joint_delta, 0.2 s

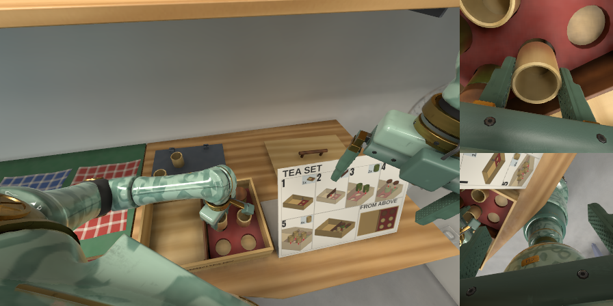R joints 132 34 -109 122 146 -92 120, 343 -116 389, 0 1 -100, -21 -98 -1, 110. L joints 29 37 -58 120 84 -124 9, 313 161 68, 0 1 -100, -99 15 1, 47. Torso joints 405. Base. Head 25 48. Camera 116 33 641, 61 28 -74, 42 -91 0

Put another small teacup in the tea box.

L496498499496492506495496 B500500500
